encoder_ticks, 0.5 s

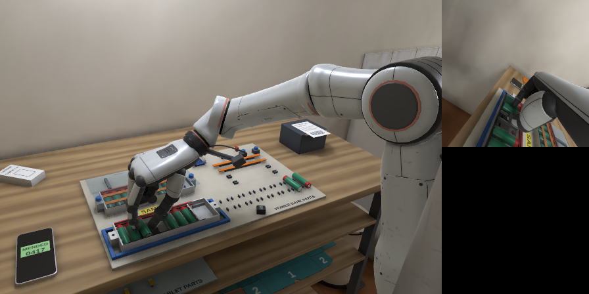R joints -24 8 110 37 81 -133, 415 378 863, -8 28 -96, -27 92 30, 6, tips 21 48 177, 22 86 177, 10 64 89, -14 61 80, -31 59 72. Torso joints 294. Base. Camera -213 385 1360, 86 -23 -45, -24 -97 4
1780,2140,3296,2465,2970,537,6,21,48,177,22,86,177,10,64,89,-14,61,80,-31,59,72,294,0,0,2048

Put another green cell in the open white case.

1742,2060,3347,2484,2797,785,8,21,46,177,22,89,178,10,63,91,-13,60,81,-31,58,74,294,0,0,2048
